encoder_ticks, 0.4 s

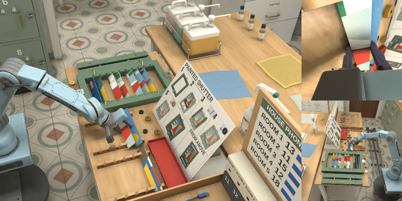R joints 43 27 10 93 18 37 -153, 592 -307 857, 58 -2 -81, 81 -2 59, 39. Torso joints 290. Base. Camera 329 -1312 1968, 28 69 -67, 93 -36 2
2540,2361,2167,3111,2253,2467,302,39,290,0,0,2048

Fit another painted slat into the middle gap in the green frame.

2534,2364,2164,3102,2248,2472,309,29,290,0,0,2048
